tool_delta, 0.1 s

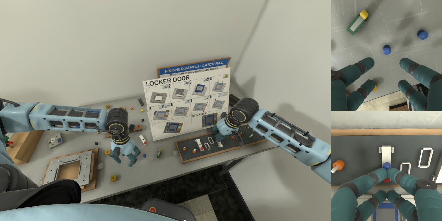R 253 553 303, -3 99 13, -97 0 -25, 0, tips 18 -6 132, 19 7 132, -19 7 131, -19 -8 131. L -166 560 192, -5 98 -20, 96 0 -26, 33, tips 19 25 131, 19 -25 131, -19 -25 131, -19 25 131. Base. Camera 612, 0 77 63, 100 0 0

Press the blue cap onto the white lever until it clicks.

R502500513t500504499i500495498m500496499r500504499 L500500500500500500499t500500500i500500500m500499500r500501500 B500500500
